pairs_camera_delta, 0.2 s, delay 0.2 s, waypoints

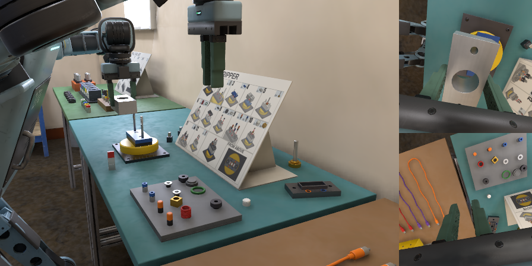R 23 -91 585, 1 96 29, -38 -26 89, 22. L -243 -100 1096, 1 96 27, 90 -13 41, 56. Base. Camera 381, -1 -96 -28

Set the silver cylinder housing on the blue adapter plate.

R: position x=+0 y=+0 z=+0 rotation rx=-0.1 ry=-0.2 rz=+0.2 | L: position x=+0 y=+5 z=+1 rotation rx=+0.0 ry=+0.2 rz=+0.0 grip=-10 | base forward=+0 left=+0 turn_left=+0.0
